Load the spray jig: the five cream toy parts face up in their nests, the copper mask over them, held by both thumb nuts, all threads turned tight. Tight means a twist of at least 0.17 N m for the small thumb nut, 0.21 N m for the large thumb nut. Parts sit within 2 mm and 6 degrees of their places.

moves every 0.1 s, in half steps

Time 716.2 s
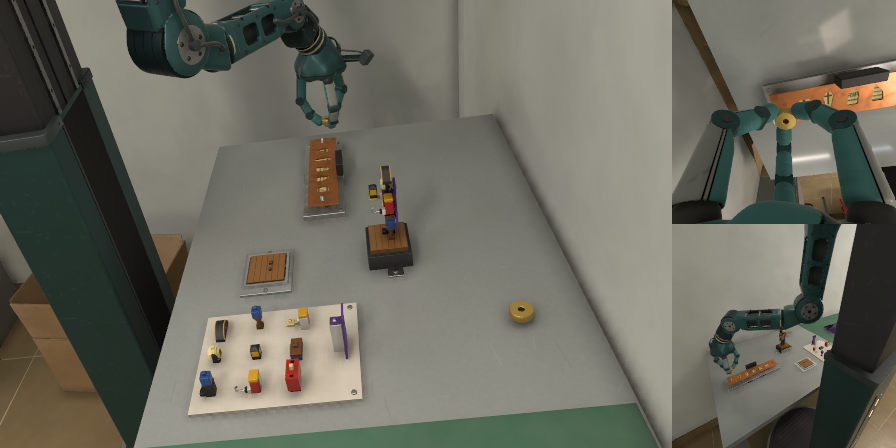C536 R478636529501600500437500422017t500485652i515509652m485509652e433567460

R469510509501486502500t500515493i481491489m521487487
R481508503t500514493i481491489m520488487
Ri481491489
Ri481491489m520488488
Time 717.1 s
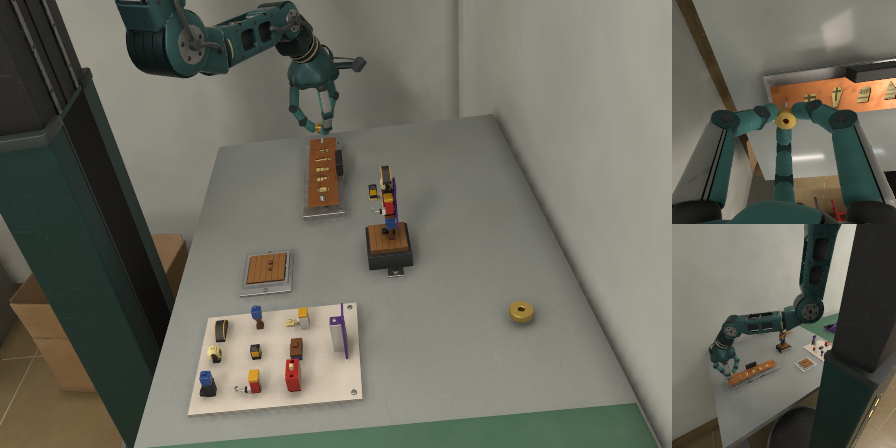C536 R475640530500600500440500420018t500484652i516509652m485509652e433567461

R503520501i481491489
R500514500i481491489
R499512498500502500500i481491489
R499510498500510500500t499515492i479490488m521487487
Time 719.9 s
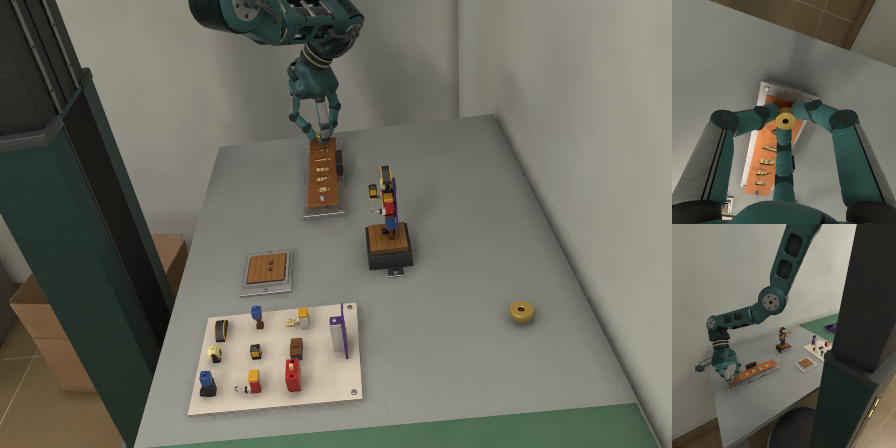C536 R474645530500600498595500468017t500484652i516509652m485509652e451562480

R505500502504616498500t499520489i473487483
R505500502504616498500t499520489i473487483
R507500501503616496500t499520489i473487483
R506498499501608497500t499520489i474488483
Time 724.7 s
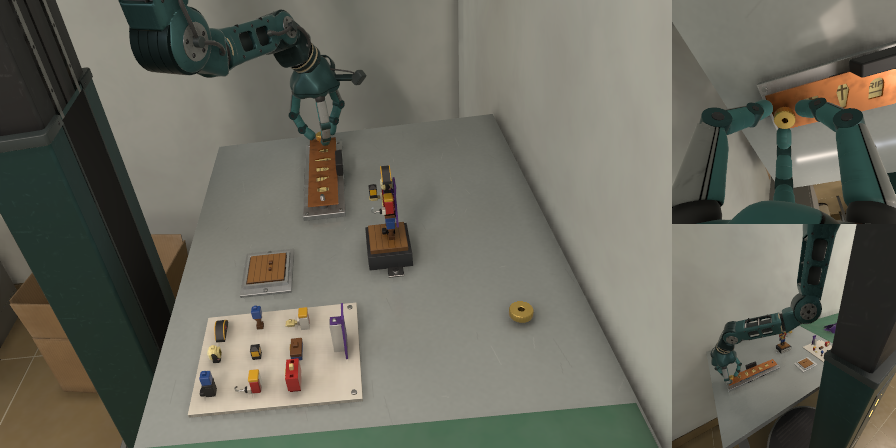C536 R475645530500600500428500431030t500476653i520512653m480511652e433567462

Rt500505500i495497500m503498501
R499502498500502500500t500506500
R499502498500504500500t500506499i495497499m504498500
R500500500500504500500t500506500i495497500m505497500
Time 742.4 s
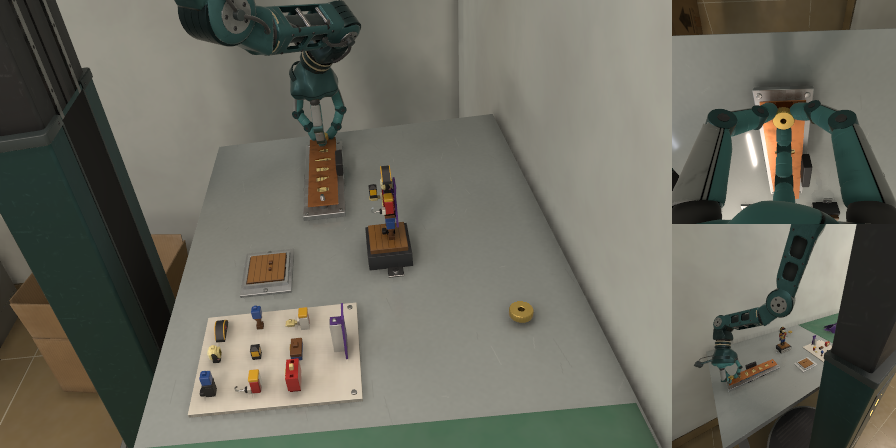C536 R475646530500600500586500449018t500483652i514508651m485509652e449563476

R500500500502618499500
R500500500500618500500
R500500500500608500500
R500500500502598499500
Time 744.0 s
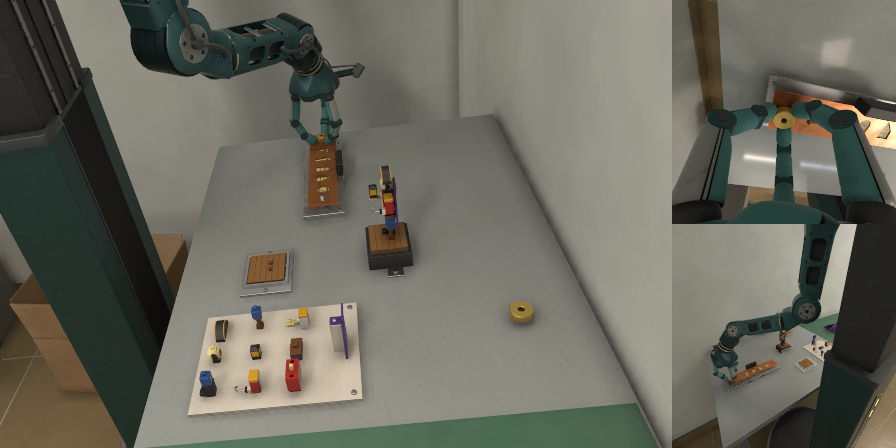C536 R475646530500600500471500404021t500482652i516509652m483510653e434567462

R500500500500424500500t500498499i501501499m499501499
R500502500500410500500t500498499i501501499m498501499
R500502500500396500500
R501500502500388500500t500499500m499501500
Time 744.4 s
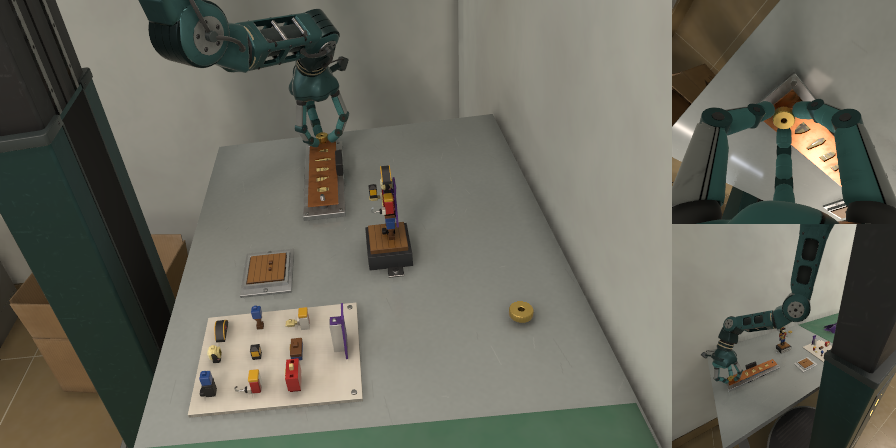C536 R475646530501600500534500406025t500479651i517510651m482511651e439566467

R503498501500386500500i501501500
R503500501500386500500
R500500500498386501500t500499501i501501501m499500501
R500500500498384501500i501501501
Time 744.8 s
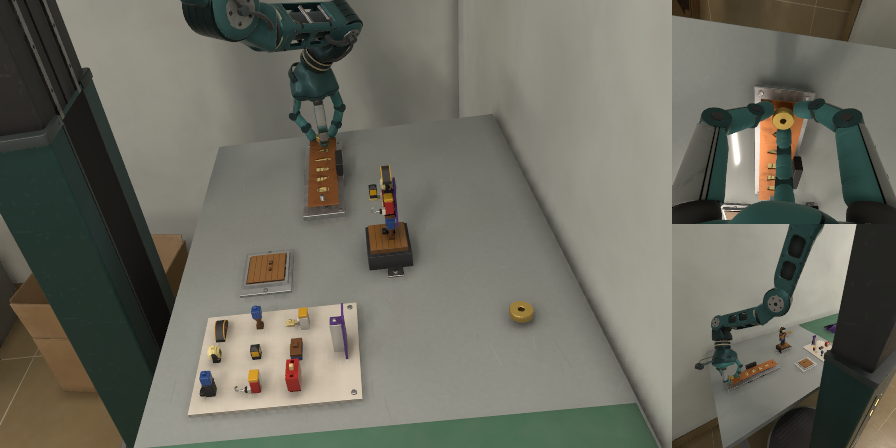C536 R475646530501600500596500473027t500478652i519511652m481511652e450562478

R500500500498384501500
R500500500498386501500t500499500
R498498501500386500500i501500500
R498498501500386500500m499500500
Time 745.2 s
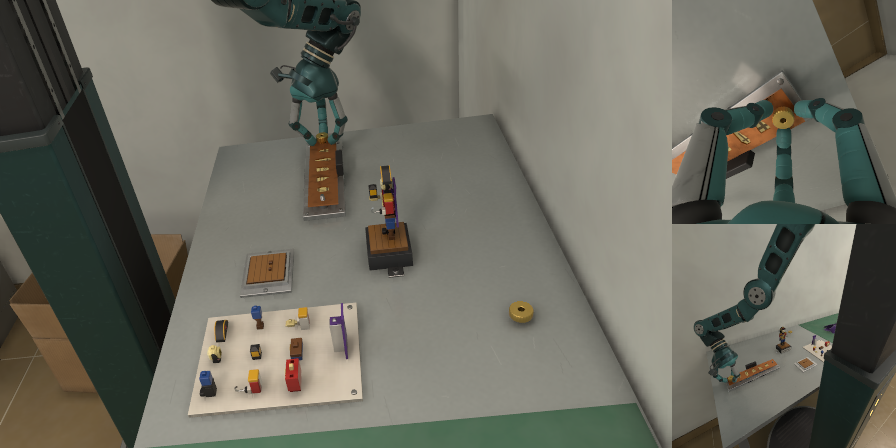C536 R475646530500600501584500554029t500477652i519511652m481511652e456556491

R498500501500386500500
R500500500500386500500
R500500500500386500500
R497500499499388498500
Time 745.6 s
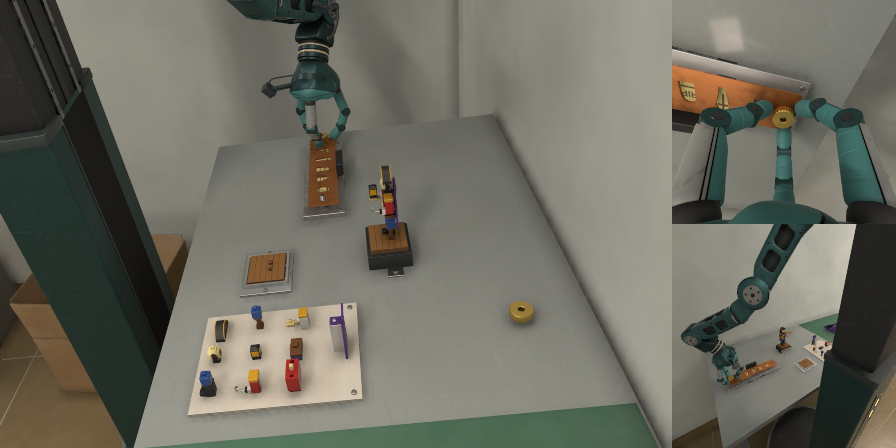C536 R475646530499600501526499597030t500477652i520511652m480512652e453554497

R497500499499386498500
R500500500499386498500
R500500500500386500500
R499500498500386500500
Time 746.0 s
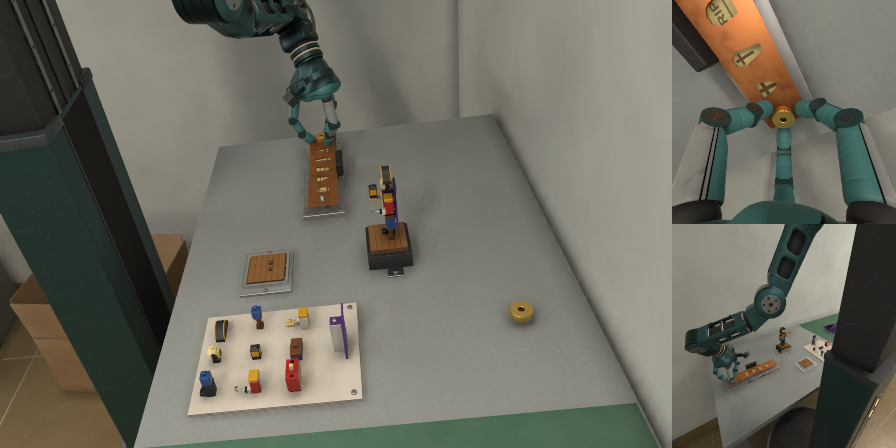C536 R475646530499600500446500584030t500477652i520511652m480512652e444560490

R499500498502386499500
R499500498502386499500
R499500498502386499500
R499500498500388500500
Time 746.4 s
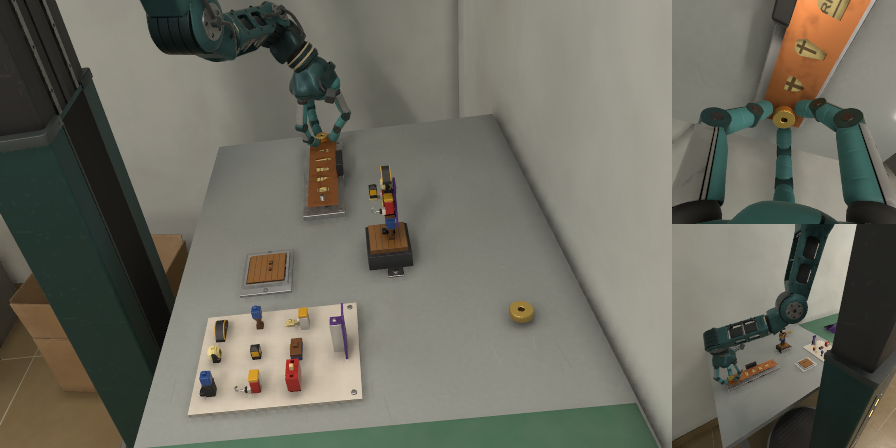C536 R475646530499600500400499505030t500477652i520511652m480512652e437565475

R499500498500388500500
R502500499502398499500
R502500499502414499500
R500500500502444499500
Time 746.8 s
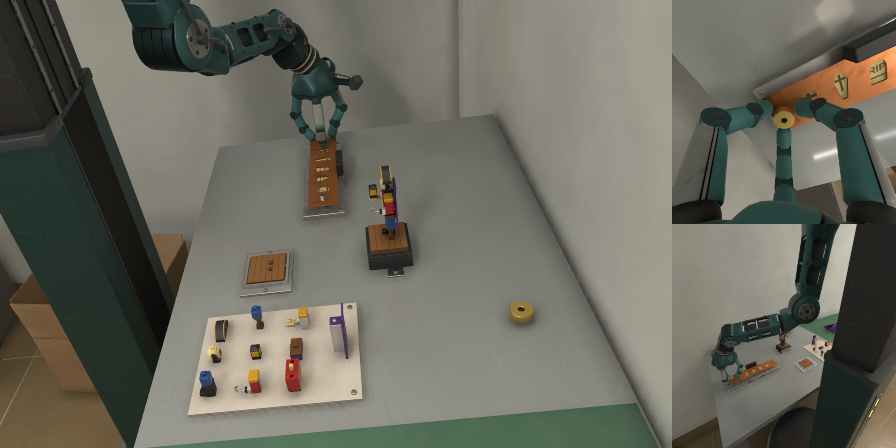C536 R475646530500600499420499440030t500477652i520511652m480512652e434567464

R500500500502476499500
hold
hold
Rt500503500i497498500m503498500
Rt500504500i496498500m504498500
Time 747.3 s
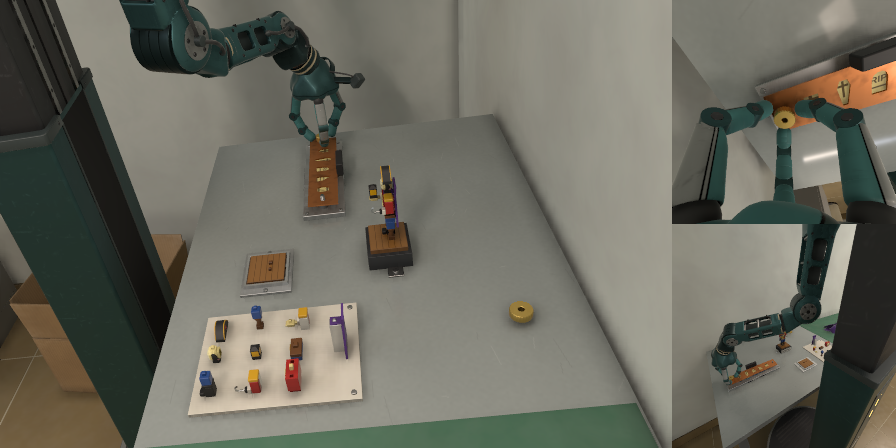C536 R475646530500600500423500436029t500477652i519511652m480511652e433567463

R502500499500502500500t500504500i496498500m504498500
R502500499500506500500t500504500i496497500m504497500
R500500500500510500500t500504500i500500499m502499500
R500500500500514500500t500505500m500500499
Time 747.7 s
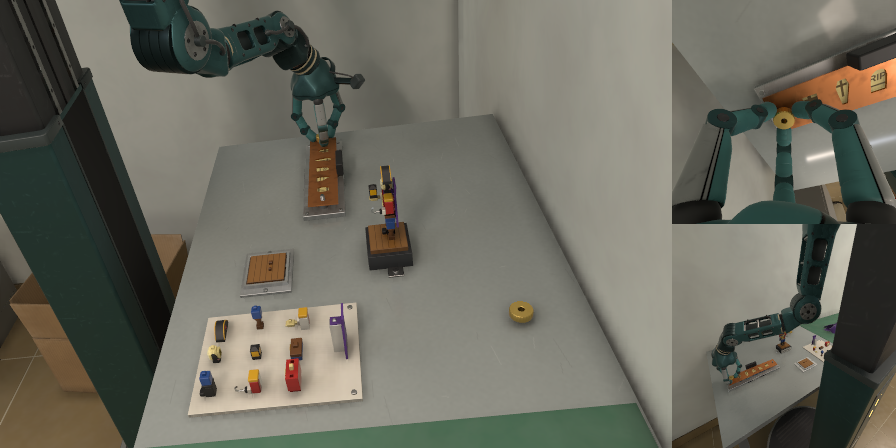C536 R475645530500600500422500438022t500481652i517510653m483510653e433567463

R500502500500526500500t500509496i486492493m514492493
R500502500500544500500t500519489i473485483m526485483
R497500499498574501500t500526483i465480474m535480473
R498500501498600501500t500526483
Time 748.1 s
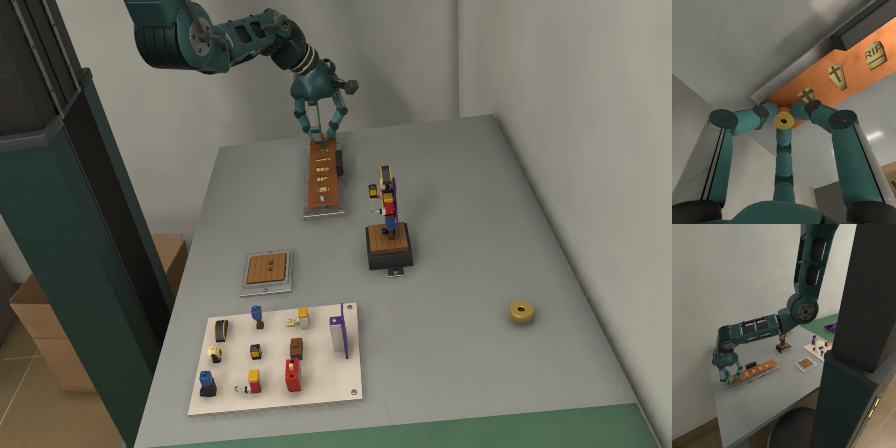C536 R475646530500600500405500468017t500483652i514508651m485509652e435567467

R501500502500612500500i468482475m533481474
R501500502500618500500i468482476m532482475
R501500502500620500500
R501500502498620501500
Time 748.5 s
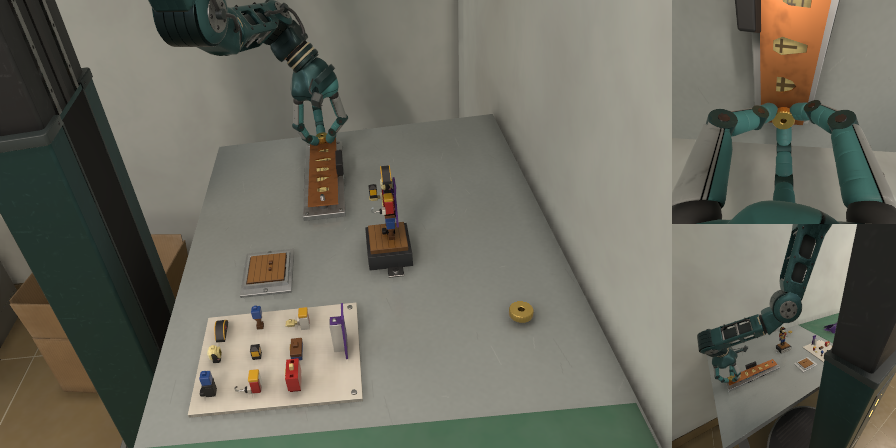C536 R475646530500600500414500550017t500483652i514508651m485508652e439563481

R501500502498620501500
R503500501498620501500
R502500499501618502500
R502498499501620502500
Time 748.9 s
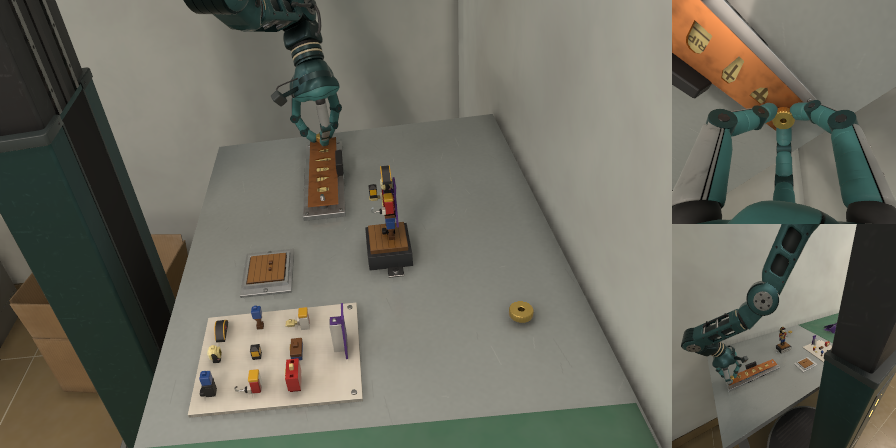C536 R475646530501600500483500598017t500483652i514508651m486508652e448557495

R502498499501620502500
R502500499501620502500
R500500500501620502500
R500500500501622502500
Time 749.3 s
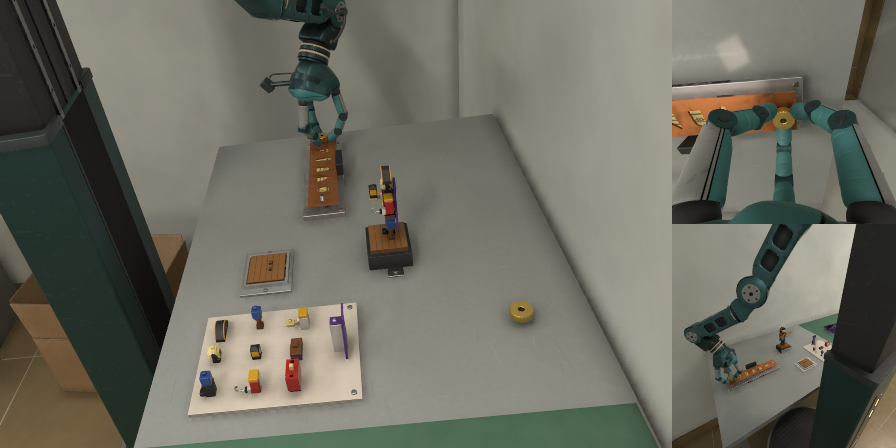C536 R475646530501600500564500576017t500483652i514508651m486508652e456553496

R502500499503622501500
R502500499503620501500
R500500500503620501500
R500500500503622501500
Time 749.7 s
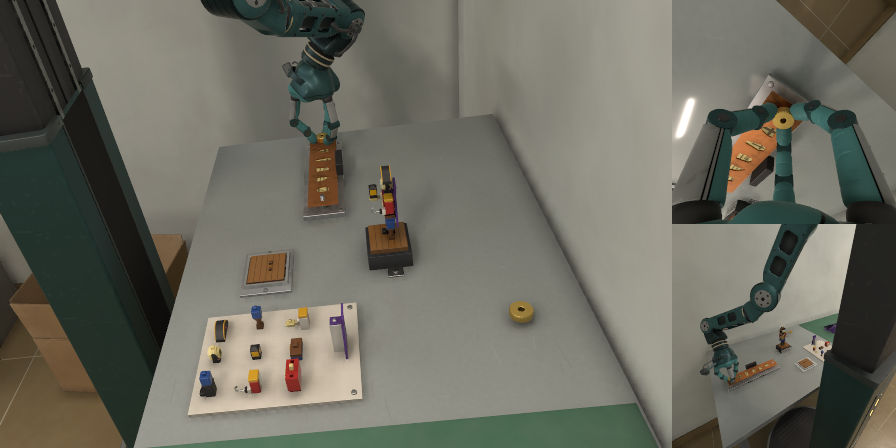C536 R475646530501600499600499500017t500483652i514508651m486508652e454559485

R500500500503622501500
R500500500503620501500
R500498500502610499500
R501498502504600498500i470481476
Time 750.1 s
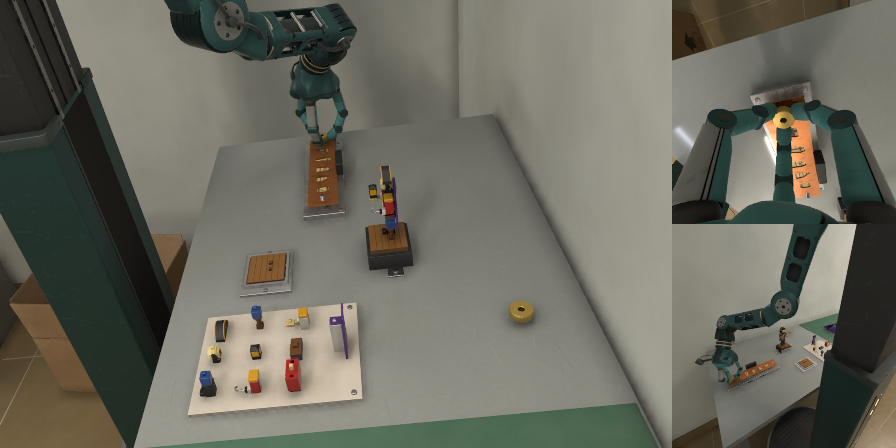C536 R475646530499600498567499425017t500482652i515508651m486508651e445565472

R502498504504588498500
R504498503504578498500
R504498500502566499500i468480476m530482477
R504498500502554499500i467480475
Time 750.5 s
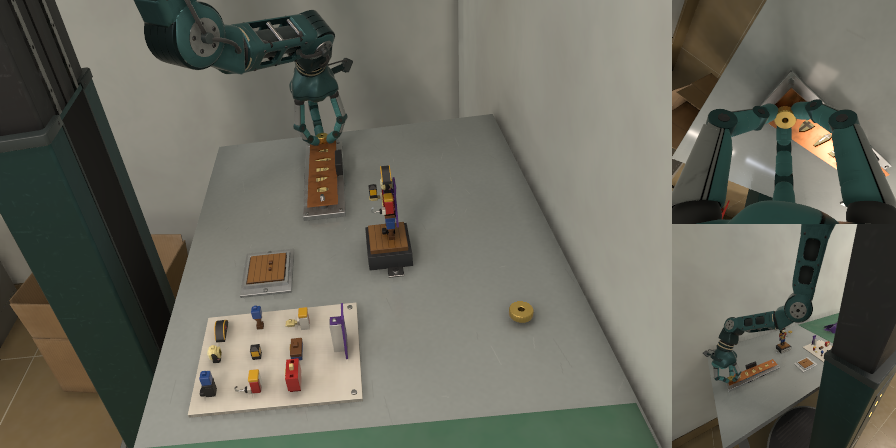C536 R474646530499600500521500402017t500484651i516509652m487508651e438567465

R504498500502534499500
Ri467479475
Ri467479474m530482476
Ri467479474
Rt500521488i472483481m525485482
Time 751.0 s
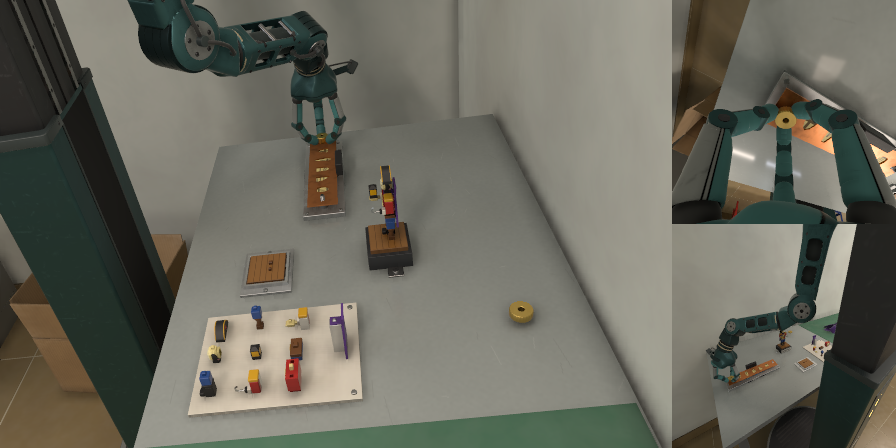C536 R474646530500600500503500400017t500484651i516509652m486508651e436567464

Rt500508496i489493494m510494494
Rt500499500i500500501m500500501
Rt500499500i501500500m499500500
Rt500499500i501501500m499500500
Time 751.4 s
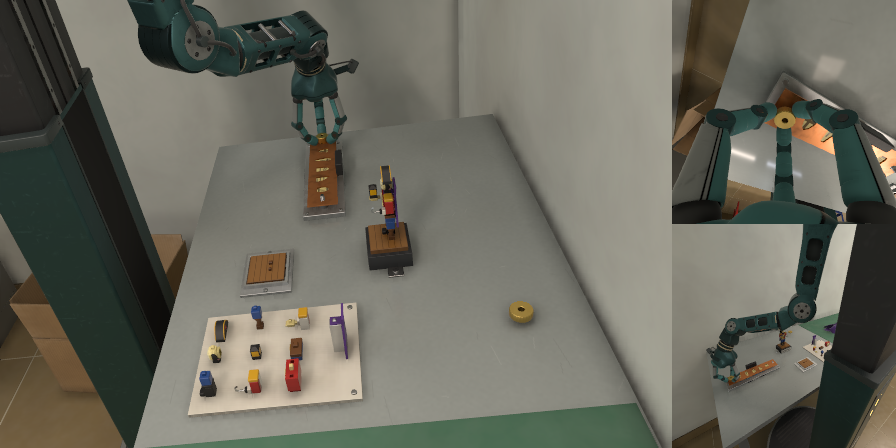C536 R475646530500600500502500400021t500482652i517510653m484509653e436567464

Rt500499499i502501499m499500499
R502502499t500496499i505503499m496502499
Rt500493500i504503500m494503499
Rm494503500
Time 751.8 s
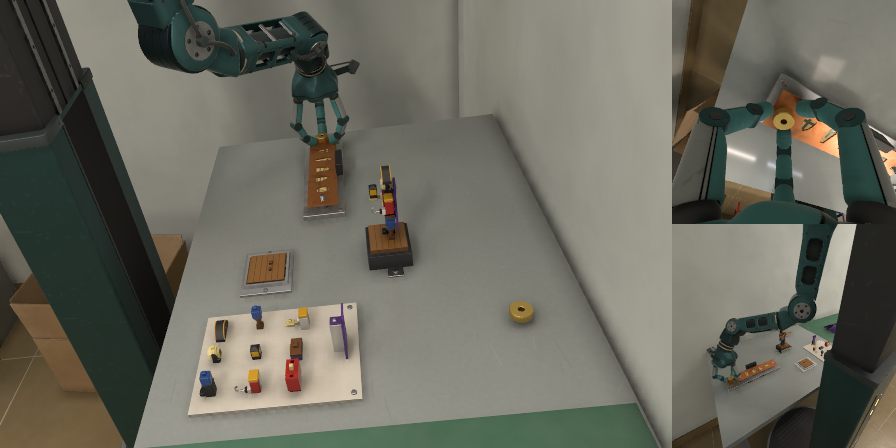C536 R475646530500600500502500400031t500476651i521512652m480512651e436567464

Rm497502501
Rt500499501
hold
R500498500
R510484502
R523468502499498498500
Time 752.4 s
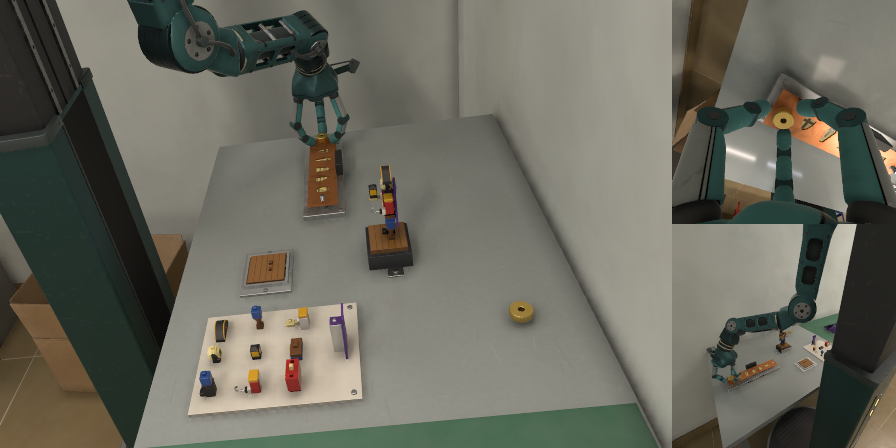C536 R476645530500600500502500400035t500474652i522513652m478513652e436567464

R549456504499490498500
R573454505500478500500
R588456504500462500500
R588464500498448501500
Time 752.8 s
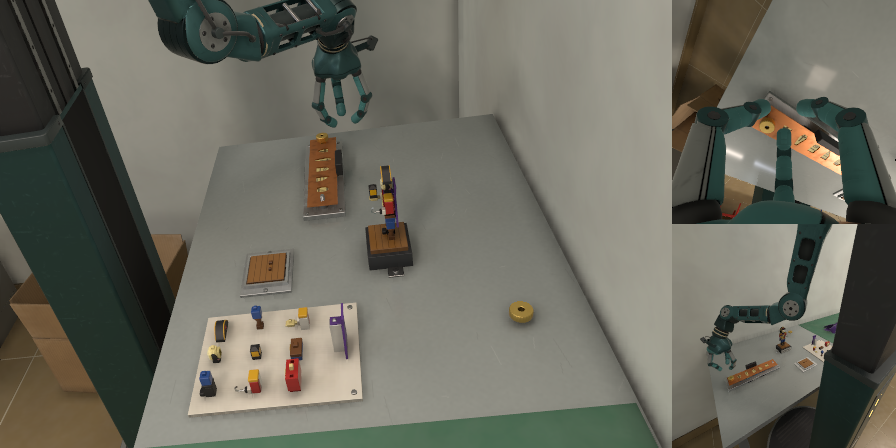C536 R489635531501600500518500402035t500474652i522513652m478513652e444565469

R587472494498440501500
R582476485500436500500
R576482472500434500500
R573486462500434500500
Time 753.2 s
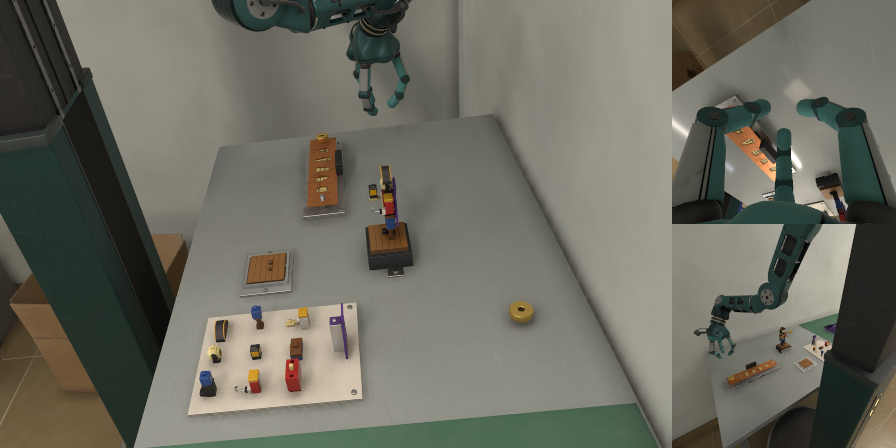C536 R507630528500600500560500420035t500474652i522513652m478513652e463558478

R567490450500436500500
R559494440500436500500
R551496433499434498500
R545498430499434498500
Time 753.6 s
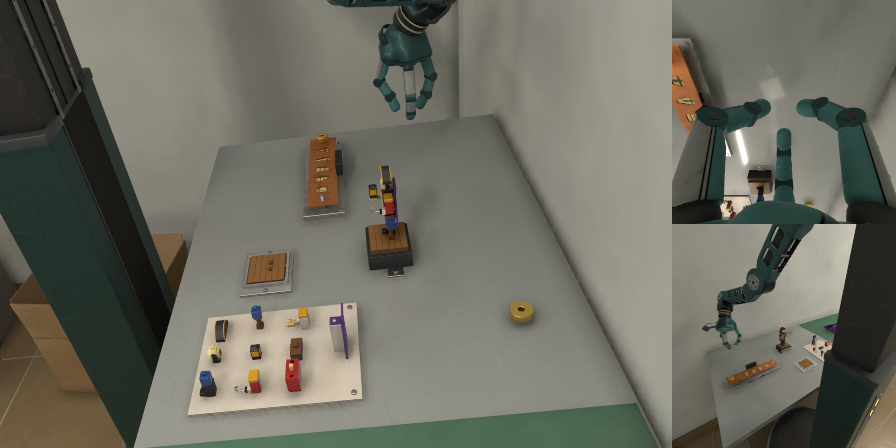C536 R520629515500600501590500457035t500474652i522513652m478513652e480547480

R539500426499436498500
R535498424500436496500
R530500422500434496500
R526502419498434496500
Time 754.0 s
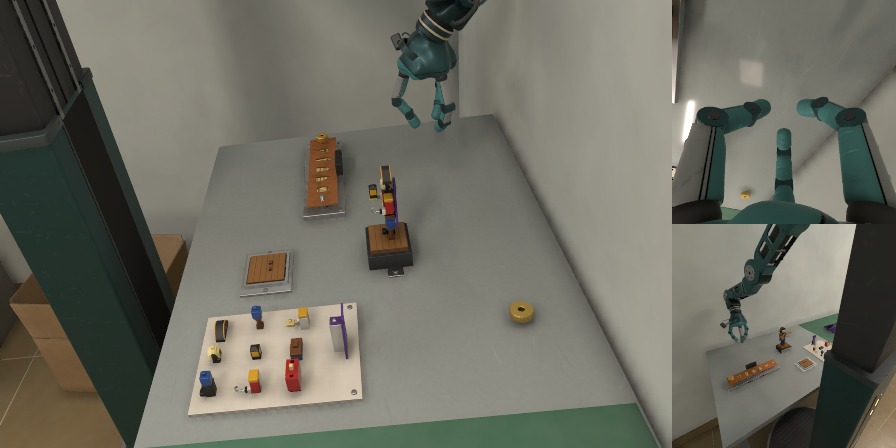C536 R527629499502600502600498503035t500474652i522513652m478513652e489541478

R524502420496436497500
R521502419497436499500
R519504418497434499500
R517506419496434500500
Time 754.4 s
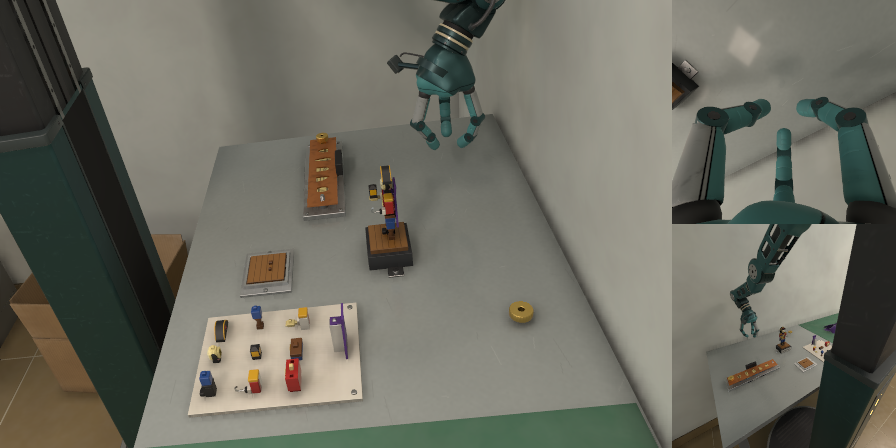C536 R532629481501600502587498549035t500474652i522513652m478513652e490541473

R516506418496436502500
R514506418498436501500
R513506417498434501500
R512506418497434499500
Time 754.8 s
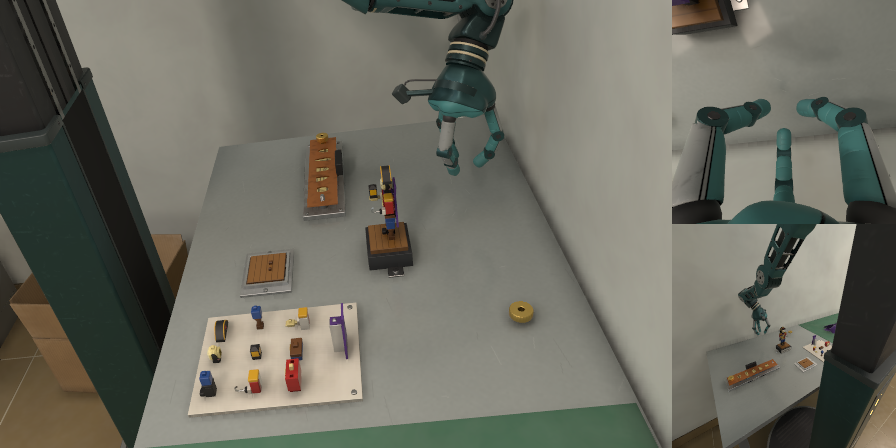C536 R535630463499600501555500583035t500474652i522513652m478513652e486546467

R512508418499434498500
R510508418499434498500
R510508418499434498500
R511508416499436498500
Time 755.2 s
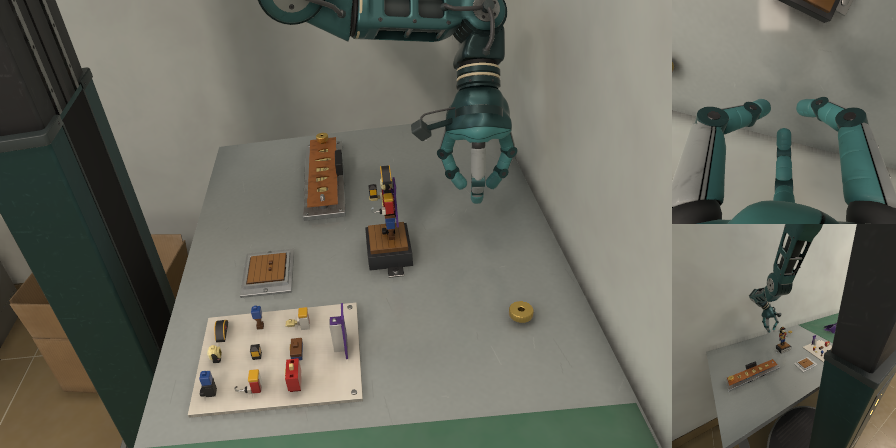C536 R537631448499600500516500599035t500474652i522513652m478513652e477553459

R511508416499436498500
R509508417499434498500
R507508418501434497500
R507508418501436497500
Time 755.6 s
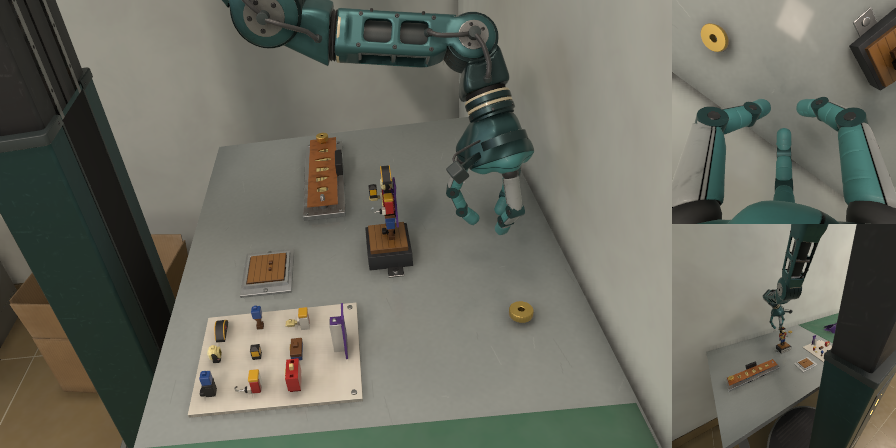C536 R539633427499600500463499593035t500474652i522513652m478513652e471557452

R508508415499438498500
R507508413499442498500
R507508413499456498500
R506508420499470498500
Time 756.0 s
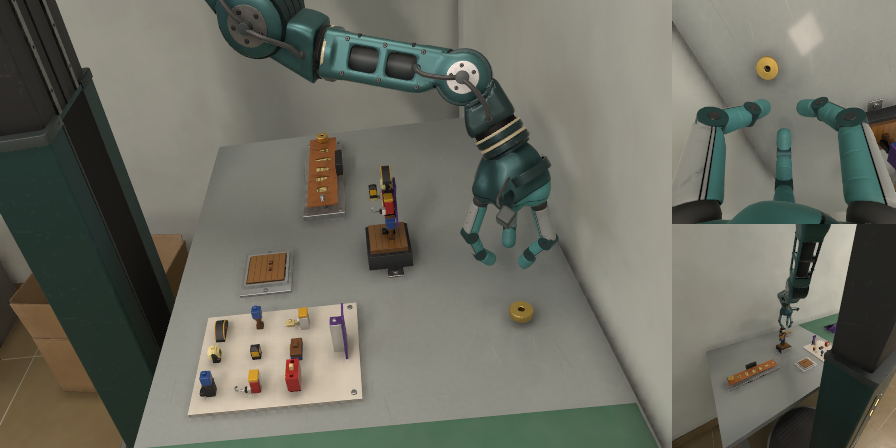C536 R541635409500600500429500571035t500474652i522513652m478513652e470556443

R505506439499484498500
R502504456
R500500478498498501500
hold
